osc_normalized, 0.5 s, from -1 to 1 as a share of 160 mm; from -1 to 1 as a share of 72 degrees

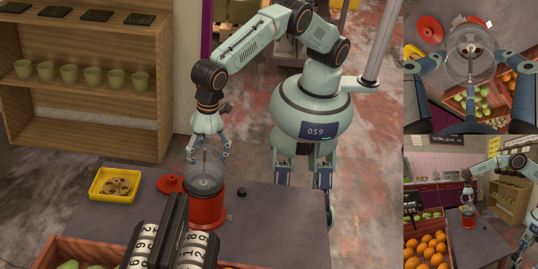R 453 -452 1004, 0 -1 -100, 96 27 -1, 84, tips 0 -52 146, 43 24 146, -42 24 146. Camera 1507 -501 1786, -83 3 -56, 1 100 3

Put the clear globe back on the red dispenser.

[0.001, 0.001, -0.065, 0.000, 0.000, 0.000, 0.03, 0.000, 0.000, 0.000, -0.008, 0.004, 0.003, 0.000, 0.000, 0.000]
